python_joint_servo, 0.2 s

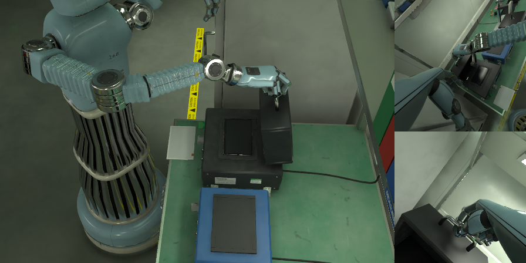R joints 102 14 -75 65 68 -32 33, 589 319 1135, 15 21 -97, 56 79 25, 0, tips 17 87 124, 25 97 128, 7 93 127, -10 64 58, -22 62 51. L joints 26 126 35 112 130 -107 63, 270 258 1332, -40 -15 -91, -85 -31 42, 108, tips 16 -23 126, 25 -155 127, 6 -155 127, -11 -156 122, -28 -156 103. Torso joints 412. Camera 1215 -524 2115, -51 43 -75, 66 75 -2
right.servo_j([1.785, 0.242, -1.314, 1.137, 1.182, -0.554, 0.585])
right.gripper.move(0.000)
right.move_thumb(0.017, 0.087, 0.124)
right.move_index(0.025, 0.097, 0.128)
right.move_middle(0.007, 0.093, 0.127)
right.move_ring(-0.010, 0.064, 0.058)
right.move_little(-0.022, 0.062, 0.051)
left.servo_j([0.454, 2.206, 0.604, 1.948, 2.263, -1.875, 1.093])
left.gripper.move(0.108)
left.move_thumb(0.016, -0.023, 0.126)
left.move_index(0.025, -0.155, 0.127)
left.move_middle(0.006, -0.155, 0.127)
left.move_ring(-0.011, -0.156, 0.122)
left.move_little(-0.028, -0.156, 0.103)
torso.move(0.412)

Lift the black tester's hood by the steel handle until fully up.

right.servo_j([1.788, 0.251, -1.310, 1.149, 1.180, -0.556, 0.590])
right.move_thumb(0.017, 0.083, 0.123)
right.move_index(0.025, 0.101, 0.127)
right.move_middle(0.007, 0.097, 0.126)
left.servo_j([0.456, 2.206, 0.605, 1.951, 2.265, -1.876, 1.096])
